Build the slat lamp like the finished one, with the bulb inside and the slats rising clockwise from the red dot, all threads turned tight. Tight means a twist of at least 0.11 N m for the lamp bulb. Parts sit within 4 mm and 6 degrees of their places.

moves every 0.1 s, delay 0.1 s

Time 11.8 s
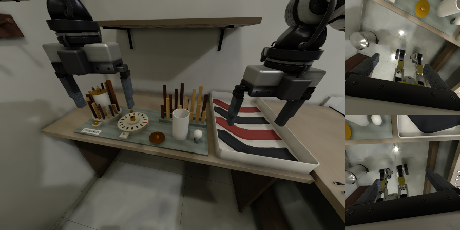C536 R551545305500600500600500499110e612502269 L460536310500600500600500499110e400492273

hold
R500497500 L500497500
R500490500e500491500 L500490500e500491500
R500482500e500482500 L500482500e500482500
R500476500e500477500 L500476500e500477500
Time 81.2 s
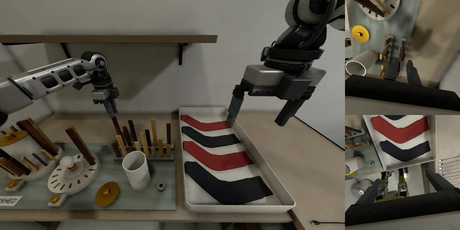C536 R551545306500600500600500499110e612502269 L434575356500600500500500600022e402530292

L500513500
L500508500
hold
hold
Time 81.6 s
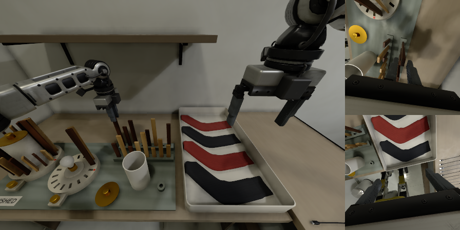C536 R551545306500600500600500499110e612502269 L434581356500600500500500600022e402533291

L500499500500500500478
hold
hold
L500500500
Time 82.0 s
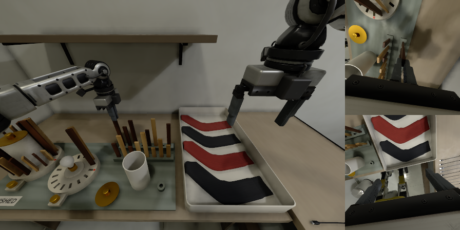C536 R551545306500600500600500499110e612502269 L434581356500600500500500600007e402533291

L500499500
L500492500
L500485500
L500485500
L500489500
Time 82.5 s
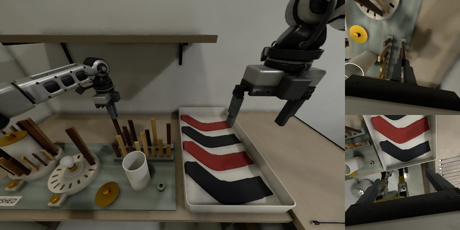C536 R551545306500600500600500499110e612502269 L434578356500600500500500600007e402532291

L500493500
L500496499500499500500
L497498494500497500500
L493497490500494500500
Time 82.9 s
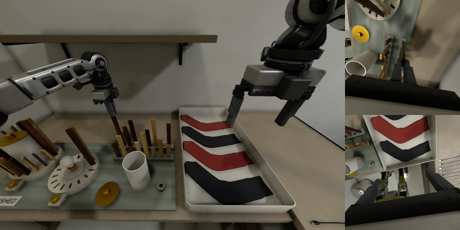C536 R551545306500600500600500499110e612502269 L434574355500600500499500600007e402530291

L489497490500490500500
L486497492500487500500
L484497495500484500500
L484497496500482500500
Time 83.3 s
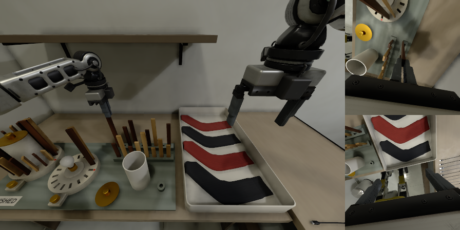C536 R551545306500600500600500499110e612502269 L430573352500600500486500599007e398530288

L485498497500481500500
L485498497500480500500
L485498497500480500500
L485498497500481500500
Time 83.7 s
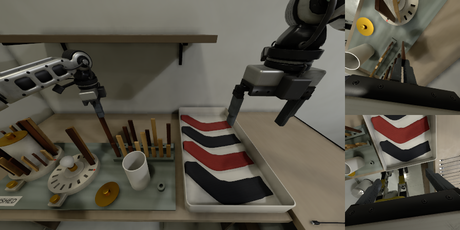C536 R551545306500600500600500499110e612502269 L423572350500600500459500591007e394530285

L485498497500481500500
L485498496500481500500
L484498496500481500500
L485498497500481500500
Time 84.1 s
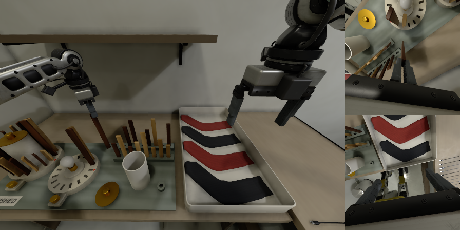C536 R551545306500600500600500499110e612502269 L416571349500600500435500576007e392530282

L484499497500481500500
L485499496500482501500
L484499494500484500500
L482499493500486500500
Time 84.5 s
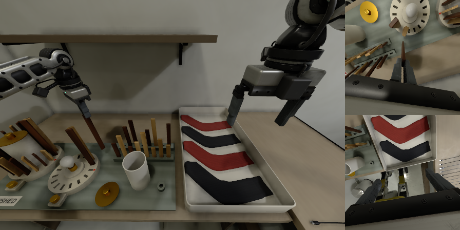C536 R551545306500600500600500499110e612502269 L410571347500600500416500555007e389530279

L478502488500489500500e488499485
L477504483500491500500e485498479
L481504482e486500480
L487503486
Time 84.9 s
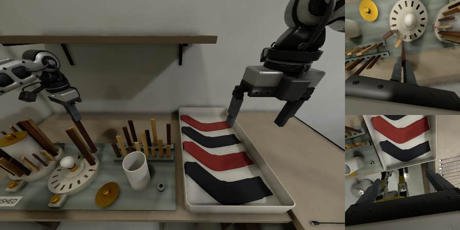C536 R551545306500600500600500499110e612502269 L401572342500600500408500539007e384530273

L494502492
hold
hold
hold
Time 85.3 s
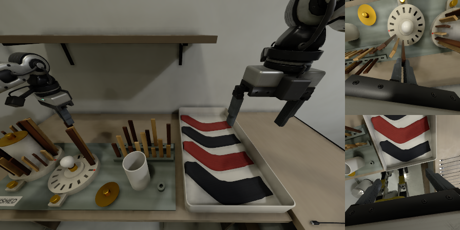C536 R551545306500600500600500499110e612502269 L398573338500600500408500538007e381531269

L499500498
L499501497
L499503497500499500500
L500504499
L500506500
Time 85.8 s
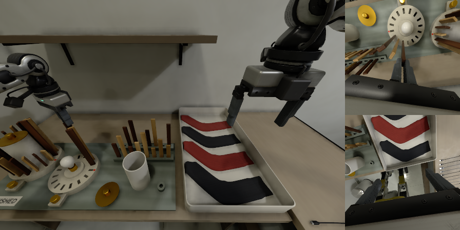C536 R551545306500600500600500499110e612502269 L397573337500600500407500538007e381531268

L500508500
L500506500
hold
hold
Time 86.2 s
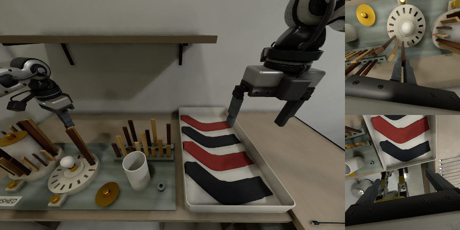C536 R551545306500600500600500499110e612502269 L397576337500600500407500538007e381532267

L500505500
L500509500
L500508500
L500503500500500500510
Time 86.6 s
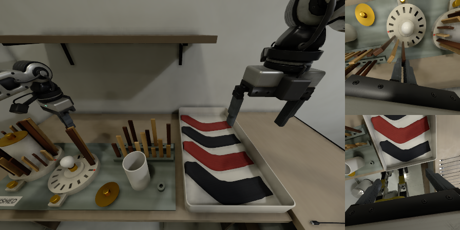C536 R551545306500600500600500499110e612502269 L397578337500600500407500538007e381532267

L500501500500500500506
hold
hold
L500498500
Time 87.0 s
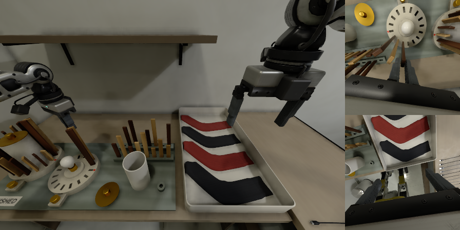C536 R551545306500600500600500499110e612502269 L397579337500600500407500538013e381533267

L500488500
L502478500500501500500
L511477502500504500500
L521482504500507500500
